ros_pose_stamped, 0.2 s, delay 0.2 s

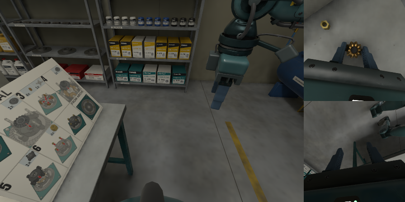R 398 -171 256, 0 -1 -100, -94 34 0, 62. L 515 636 16, 39 29 -87, 60 -80 -1, 42. Base. Camera 114 0 475, 77 0 -64, 0 -100 0
right_pose: {position: {x: 0.3980, y: -0.1712, z: 0.2557}, orientation: {x: 0.573, y: -0.820, z: 0.003, w: 0.002}}
right_gripper: {position: 0.0616}
left_pose: {position: {x: 0.5151, y: 0.6361, z: 0.0164}, orientation: {x: -0.919, y: -0.303, z: -0.238, w: 0.082}}
left_gripper: {position: 0.0418}
base: {forward: 0.0000, left: 0.0000, turn_left: 0.000}

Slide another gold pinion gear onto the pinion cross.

right_pose: {position: {x: 0.4010, y: -0.1366, z: 0.2532}, orientation: {x: 0.634, y: -0.766, z: -0.071, w: -0.079}}
left_pose: {position: {x: 0.5064, y: 0.6196, z: 0.0583}, orientation: {x: -0.920, y: -0.303, z: -0.238, w: 0.068}}
left_gripper: {position: 0.0323}
base: {forward: -0.0001, left: -0.0001, turn_left: 0.000}
